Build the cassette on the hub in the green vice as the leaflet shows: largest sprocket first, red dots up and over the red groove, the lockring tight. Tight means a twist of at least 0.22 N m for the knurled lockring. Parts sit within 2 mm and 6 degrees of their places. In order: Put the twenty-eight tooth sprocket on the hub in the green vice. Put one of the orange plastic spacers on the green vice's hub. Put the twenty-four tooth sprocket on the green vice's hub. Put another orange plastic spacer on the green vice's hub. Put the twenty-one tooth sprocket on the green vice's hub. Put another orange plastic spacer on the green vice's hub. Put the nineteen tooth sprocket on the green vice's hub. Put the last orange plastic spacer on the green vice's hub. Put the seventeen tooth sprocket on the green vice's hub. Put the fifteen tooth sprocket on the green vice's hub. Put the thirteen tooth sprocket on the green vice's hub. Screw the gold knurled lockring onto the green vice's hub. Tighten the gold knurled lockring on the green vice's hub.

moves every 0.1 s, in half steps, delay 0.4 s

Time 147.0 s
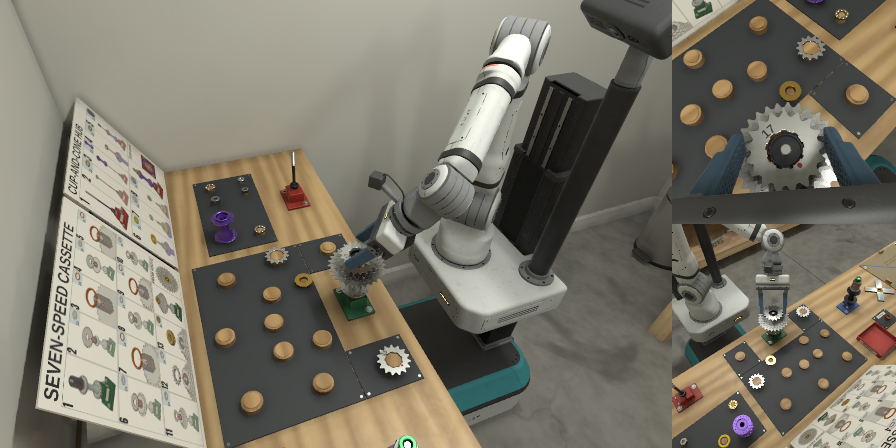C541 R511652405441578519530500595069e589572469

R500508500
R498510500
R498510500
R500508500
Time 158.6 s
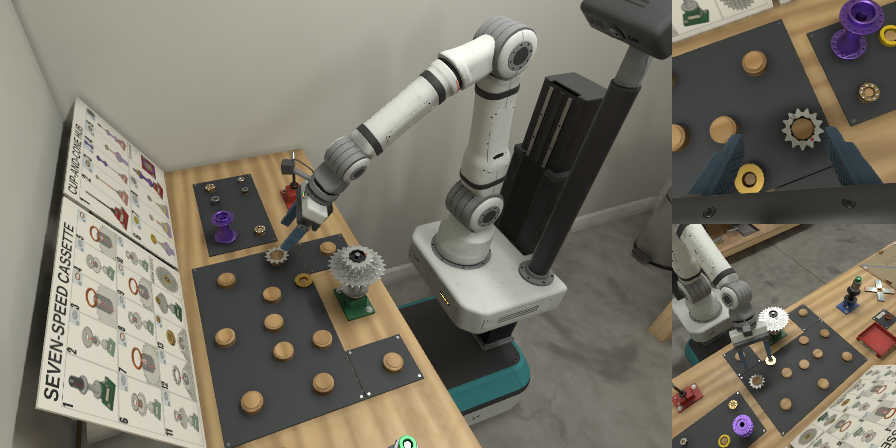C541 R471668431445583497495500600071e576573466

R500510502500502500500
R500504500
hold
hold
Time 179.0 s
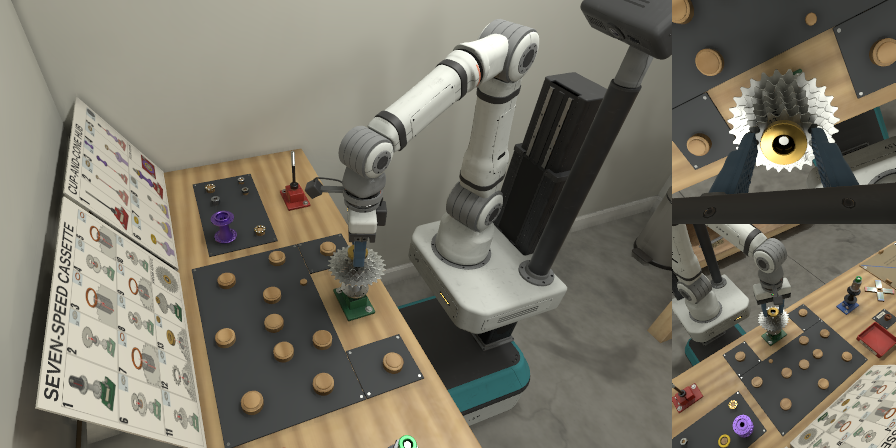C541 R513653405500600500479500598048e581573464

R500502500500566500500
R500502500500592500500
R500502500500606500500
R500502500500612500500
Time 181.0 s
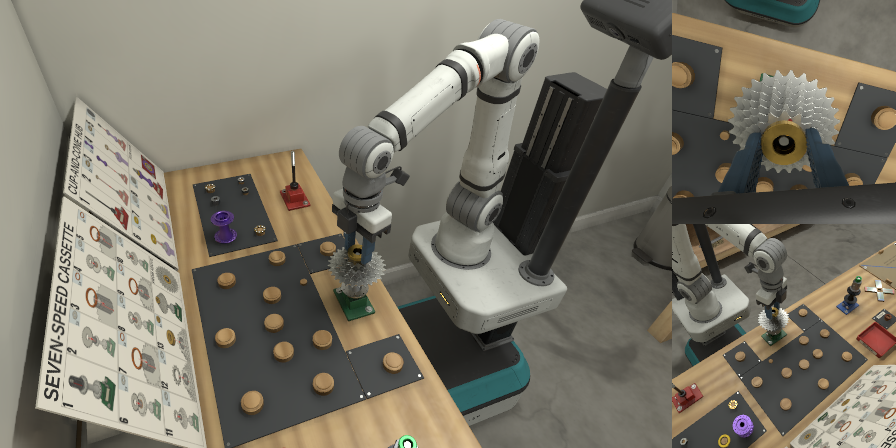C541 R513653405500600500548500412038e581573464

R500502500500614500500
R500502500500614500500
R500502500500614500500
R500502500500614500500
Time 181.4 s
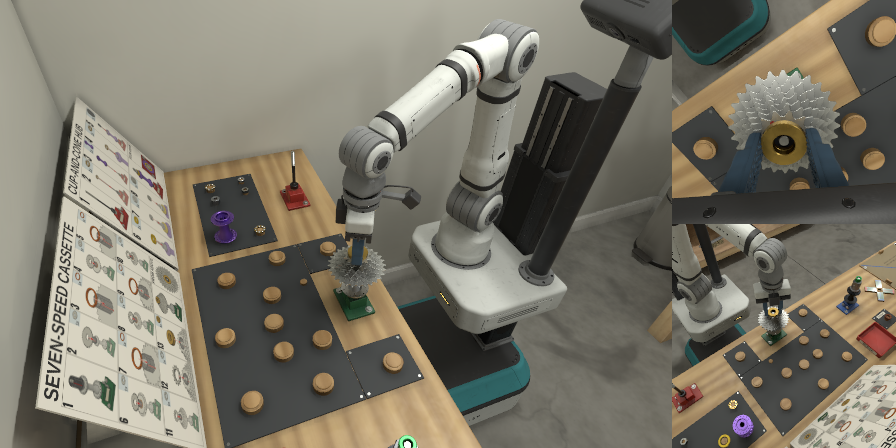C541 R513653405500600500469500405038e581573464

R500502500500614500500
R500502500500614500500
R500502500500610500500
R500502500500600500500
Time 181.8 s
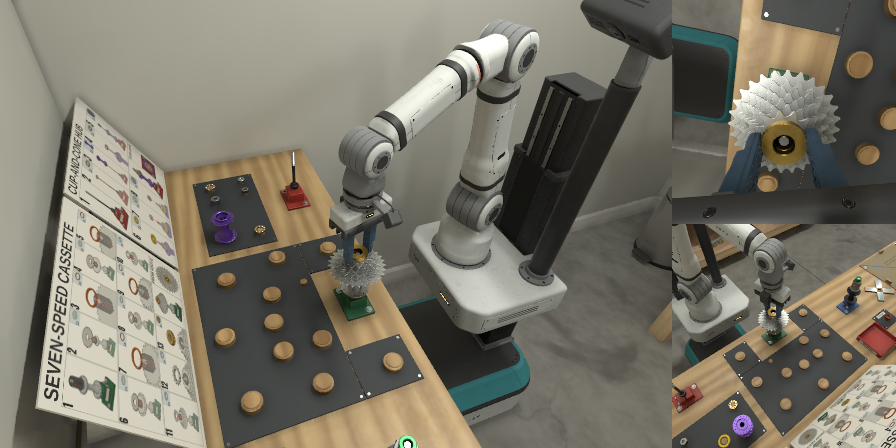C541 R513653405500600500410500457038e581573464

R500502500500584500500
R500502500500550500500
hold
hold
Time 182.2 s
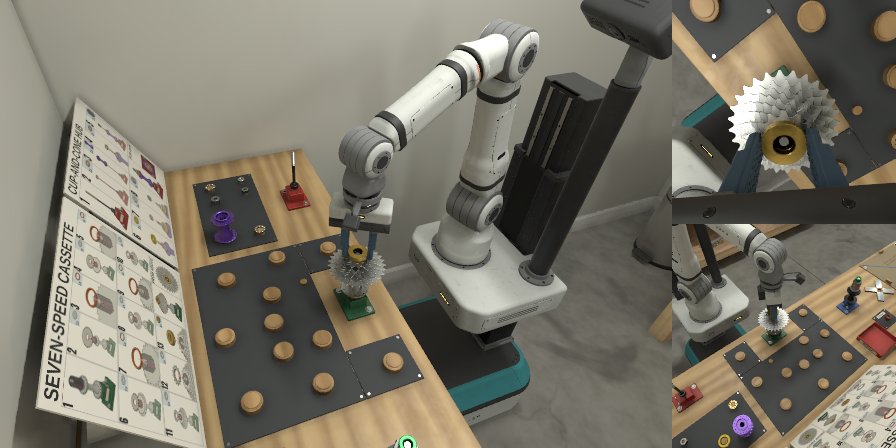C541 R513653405500600500406500534038e581573464

R500502500500502500490
hold
hold
R500502500500502500510
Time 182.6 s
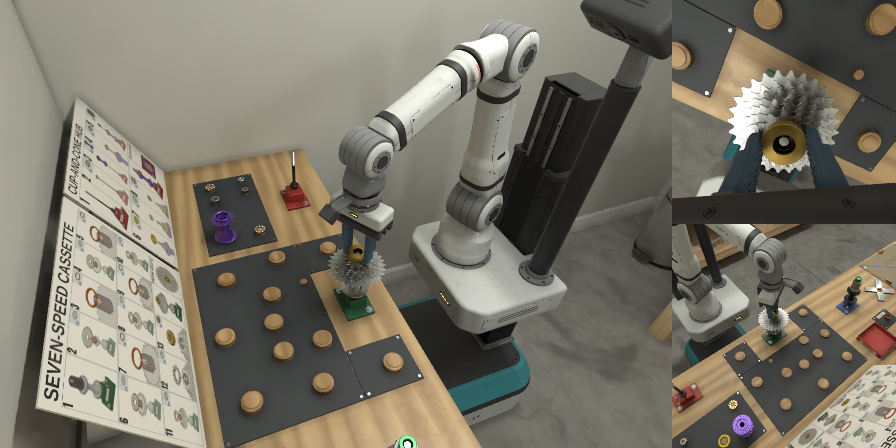C541 R513653405500600500420500560038e581573464

R500502500500504500500
R500502500500502500500
R500502500500492500500
R500502500500464500500
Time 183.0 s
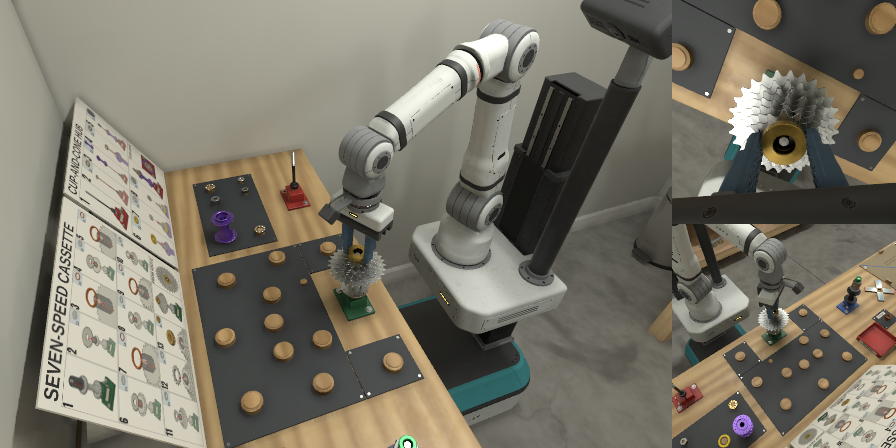C541 R513653405500600500421500561038e581573464

R500502500500436500500
R500502500500410500500
R500502500500394500500
R500502500500388500500
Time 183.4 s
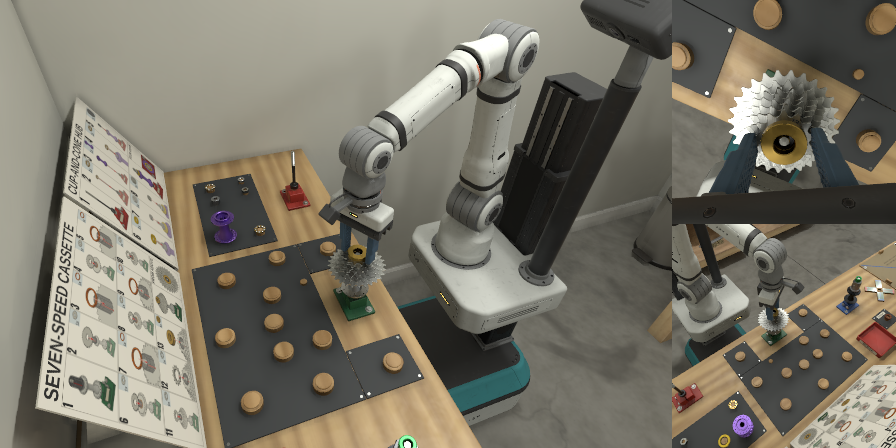C541 R513653405500600500416500553048e581573464

R500502500500388500500
R500502500500388500500
R500502500500386500500
R498502500500386500500
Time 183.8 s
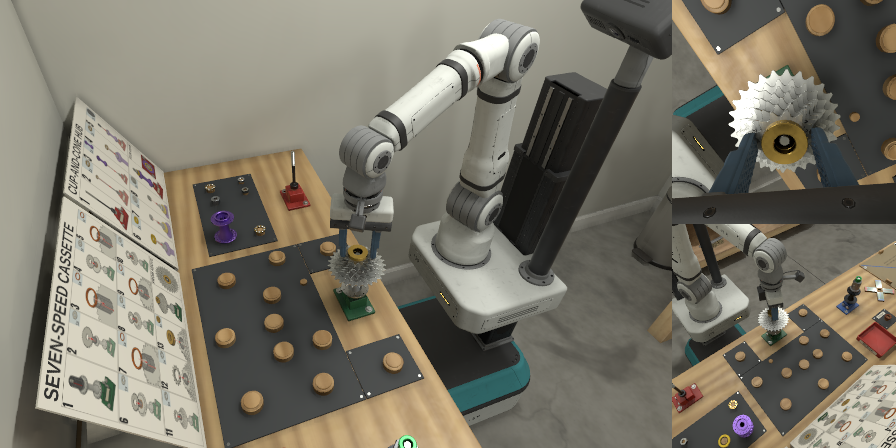C541 R513653405500600500401500485048e581573464

R498502500500386500500
R500502500500386500500
R500502500500386500500
R500502500500388500500
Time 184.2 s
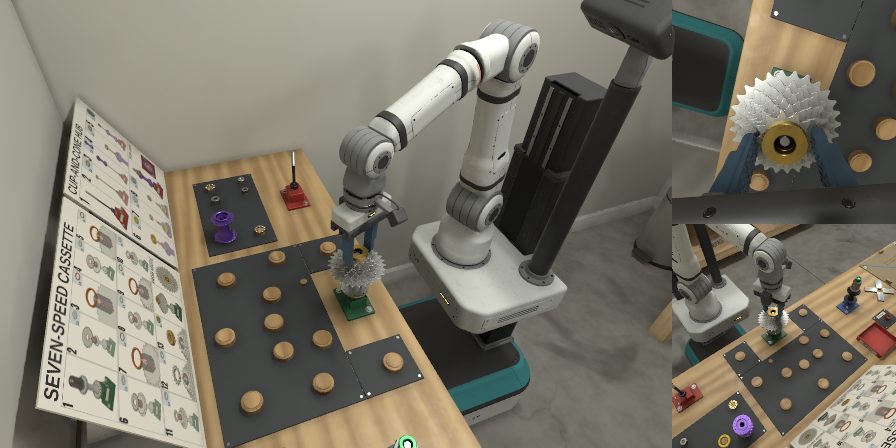C541 R513653405500600500443500418048e581573464

R498502500500388500500
R500502500500386500500
R500502500500386500500
R500502500500388500500
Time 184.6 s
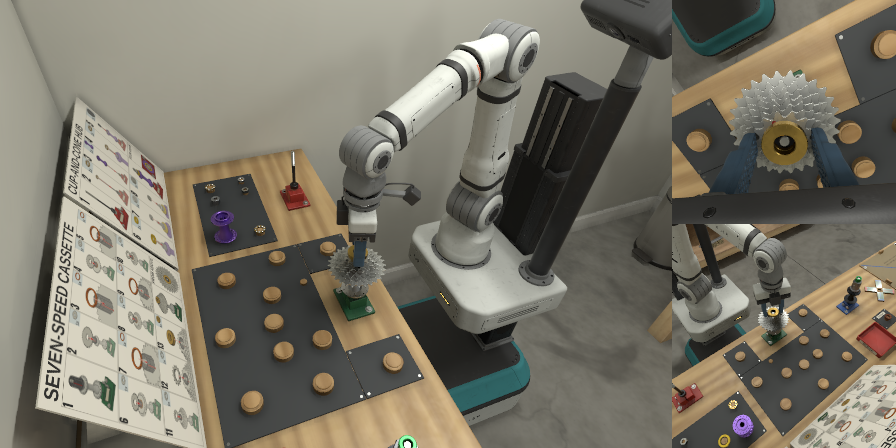C541 R513653405500600500530500405048e581573464

R500502498500388500500
R500502498500386500500
R500502500500386500500
R500502500498386500500
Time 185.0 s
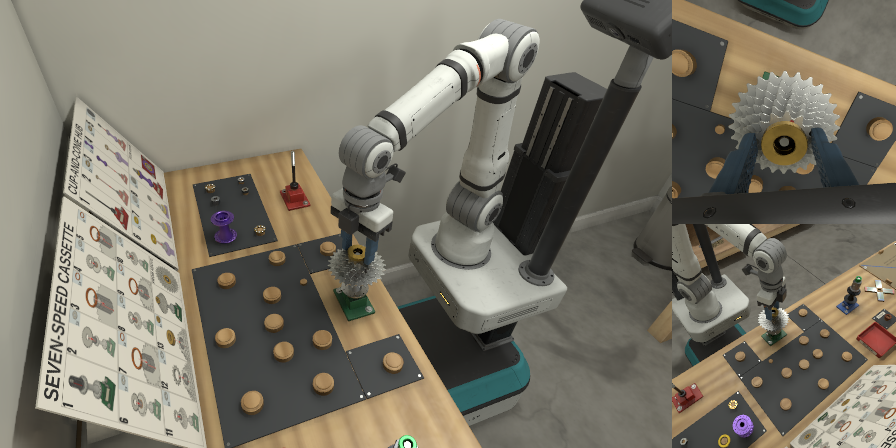C541 R513653405500600500585500448048e581573464

R500502500498388500500
R500502500500388500500
R498502500500386500500
R498502498500386500500
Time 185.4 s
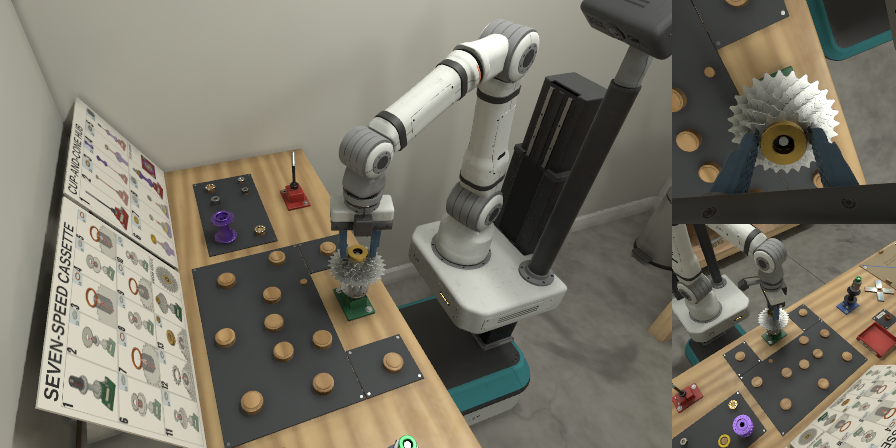C541 R513653405500600500593500536048e581573464

R500502498500388500500
R502502498500388500500
R500502500498388500482
R500502500498400500500
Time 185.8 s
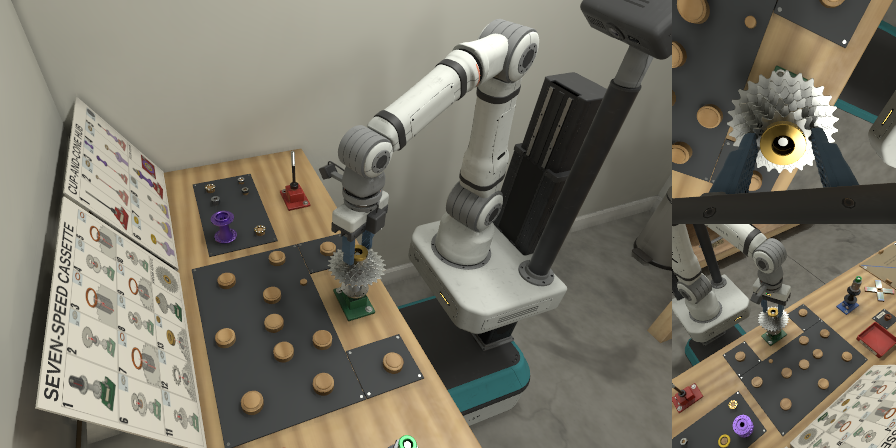C541 R513653405500600500538500593048e581573464

R500502500500418500500
R500502498500454500500
R500502500500494500500
R500502500500534500500
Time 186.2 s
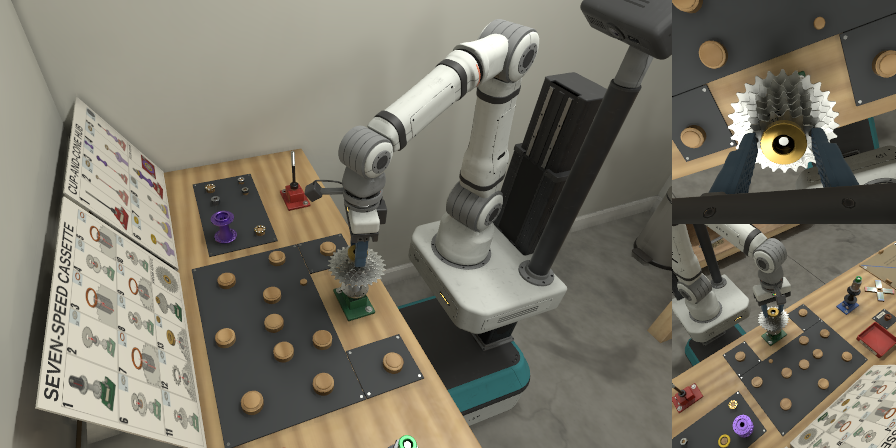C541 R513653405500600500472500596044e581573464

R500502500500566500500
R500502500500592500500
R500502500500606500500
R500502500500614500500
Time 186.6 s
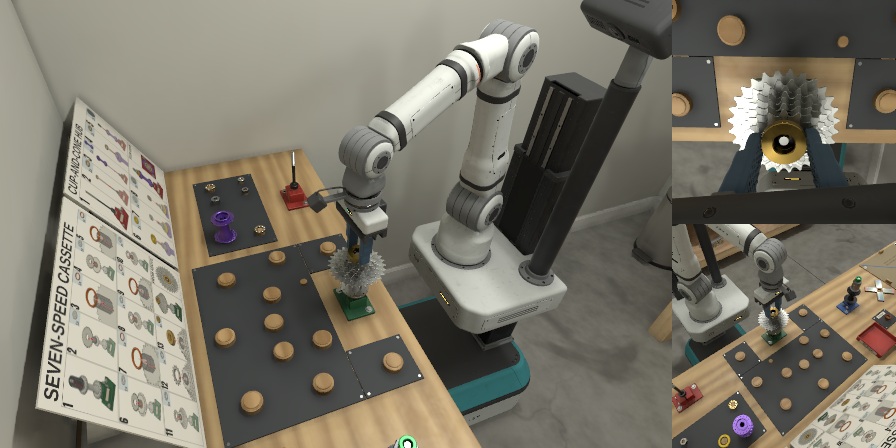C541 R513653405500600500467500594038e581573464

R500502500500614500500
R500502500500614500500
R500502500500616500500
R500502500500616500500
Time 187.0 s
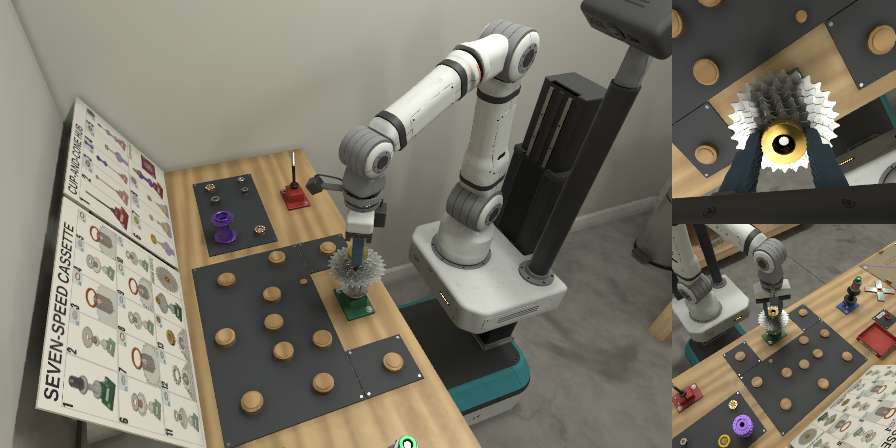C541 R513653405500600500530500595038e581573464

R500502500500614500500
R500502500500614498500
R500502500500616498500
R500502500500614500500
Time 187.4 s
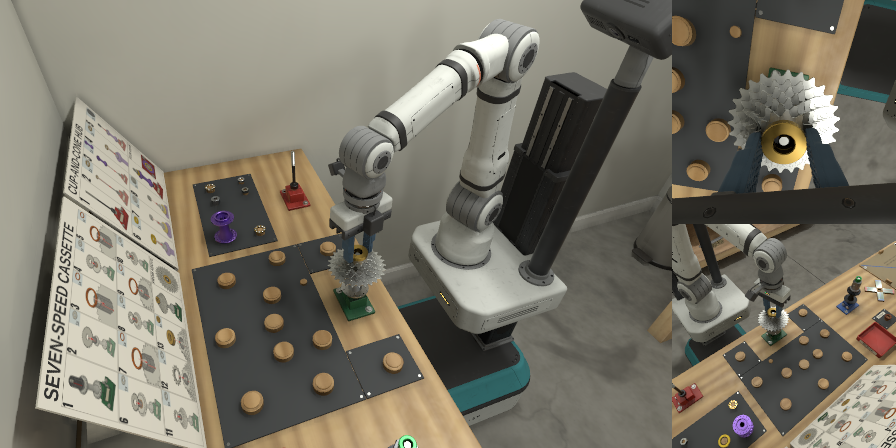C541 R513653405500600500594500534038e581573464

R500502500500614500500
R500502500500614500500
R500502500500614500500
R500502500500614500500
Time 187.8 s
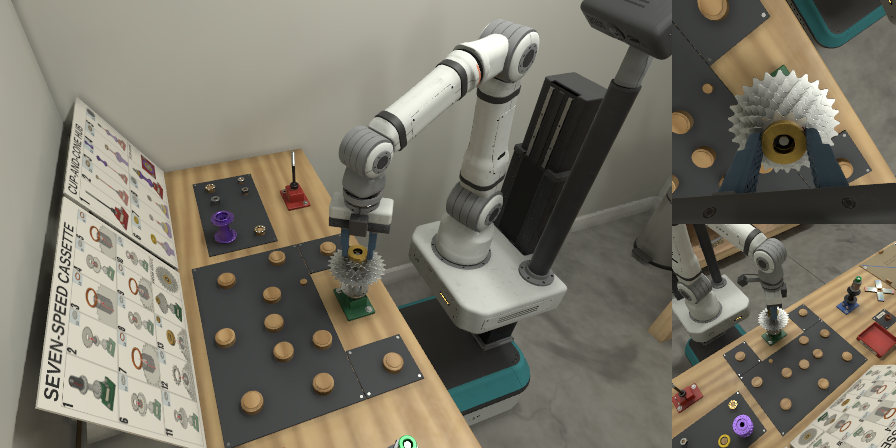C541 R513653405500600500594500465038e581573464

R500502500500614500500
R500502500500614500500
R500502500500614500500
R500502500500614500500
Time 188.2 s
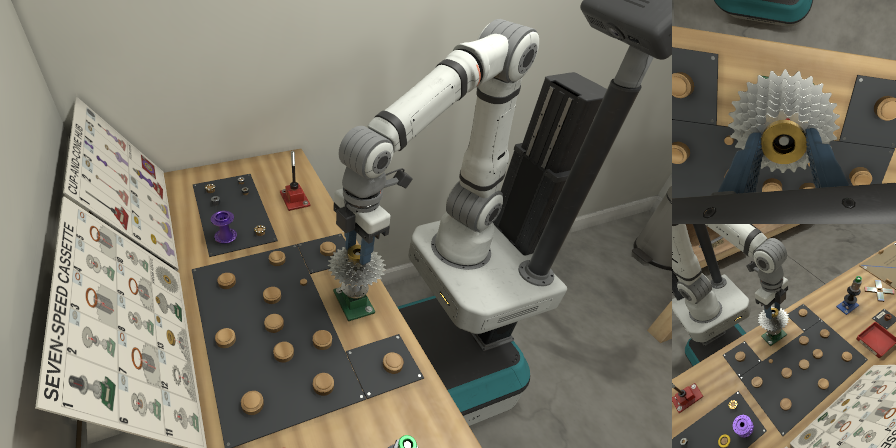C541 R513653405500600500539500408038e581573464

R500502500500614500500
R500502500500614500500
R500502500500612500500
R500502500500612500500
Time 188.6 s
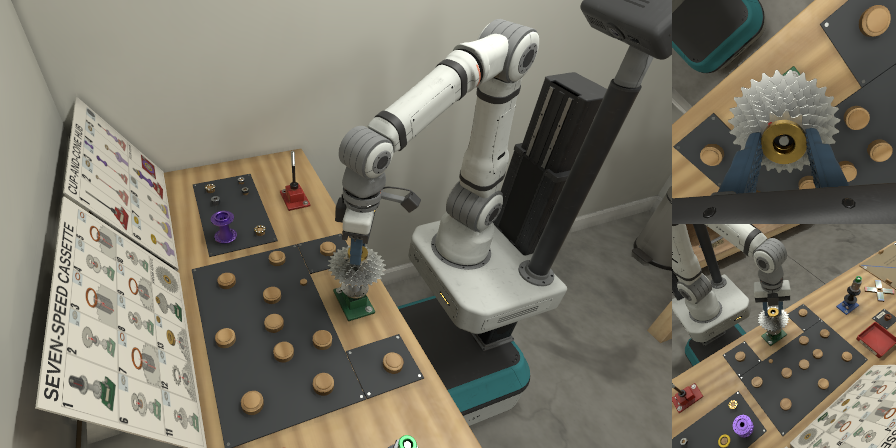C541 R513653405500600500460500408038e581573464

R500502500500614500500
R500502500500612500500
R500502500500610500500
R500502500500600500500
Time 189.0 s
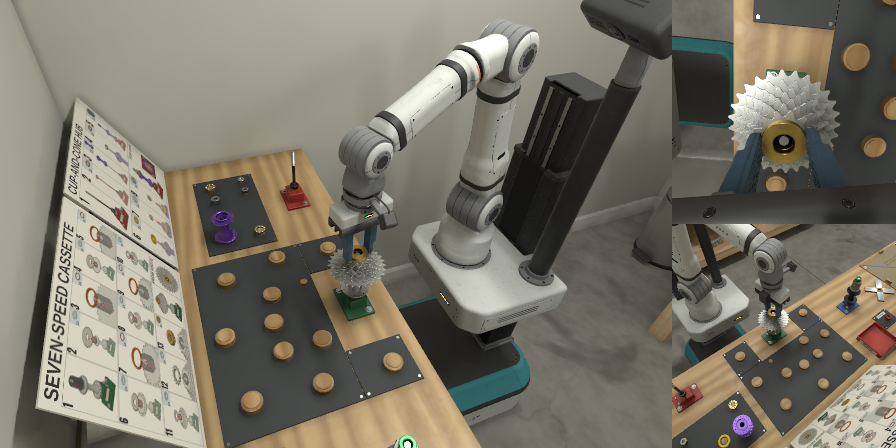C541 R513653405500600500403500476038e581573464

R500502500500582500500
R500502500500548500500
R500502500500518500500
hold
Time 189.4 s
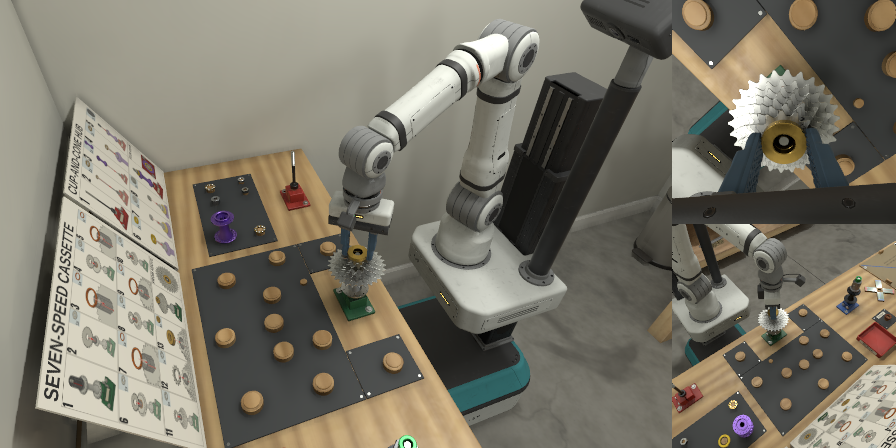C541 R513653405500600500409500541038e581573464

hold
R500502500500504500510
hold
hold
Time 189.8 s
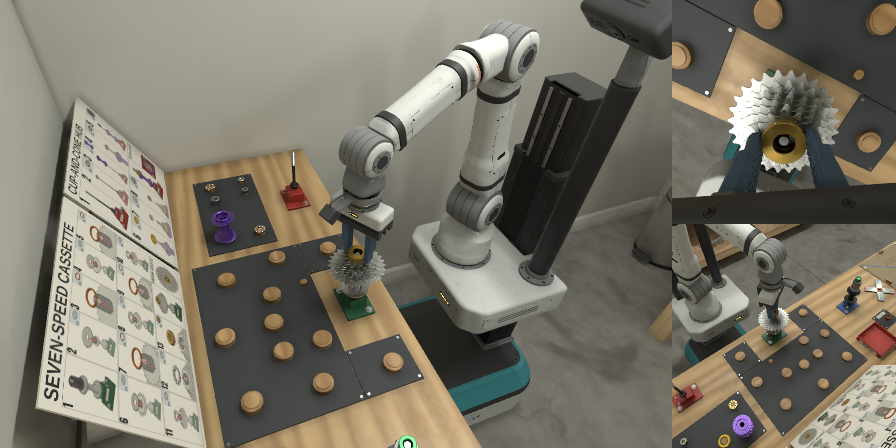C541 R513653405500600500420500560038e581573464

R500502500500492500500
R500502500500466500500
R500502500500440500500
R500502500500416500500
